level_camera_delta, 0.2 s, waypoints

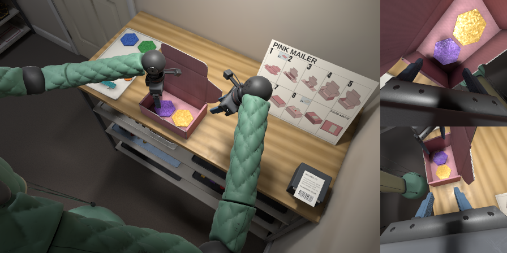R 87 867 569, -50 82 28, 56 6 83, 50. L -145 994 706, 0 100 1, -7 1 -100, 98. Base. Camera 1095, -1 87 48, 100 2 0

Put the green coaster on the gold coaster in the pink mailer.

R500500500 L458482526500499500500 B500500500
